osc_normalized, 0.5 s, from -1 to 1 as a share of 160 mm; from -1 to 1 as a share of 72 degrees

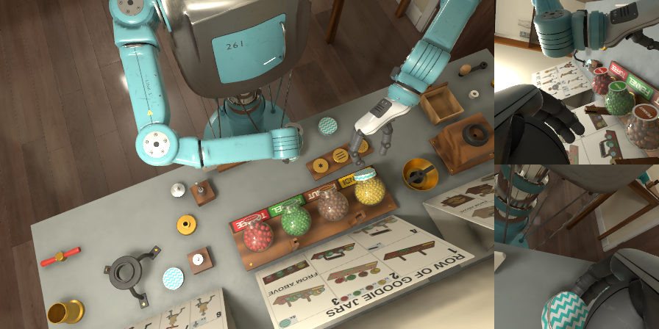R 375 15 897, 18 -3 -98, -75 65 -15, 49, tips 15 13 124, 21 78 125, 4 77 125. L 524 139 1083, 55 -9 -83, 3 100 -8, 44, tips 15 -17 124, 21 -76 125, 4 -77 125. Base. Camera 716 -198 1853, -34 8 -94, 37 93 -6

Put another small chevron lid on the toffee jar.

[0.212, -0.431, 0.160, -0.213, -0.238, 0.469, 0.27, 0.000, 0.000, 0.000, 0.000, 0.000, 0.000, 0.000, 0.000, 0.000, 0.110, -0.724, -0.263, -0.129, 0.186, 0.032, 0.06, 0.000, 0.000, 0.000, 0.000, 0.000, 0.000, 0.000, 0.000, 0.000, 0.000, 0.000, 0.000]
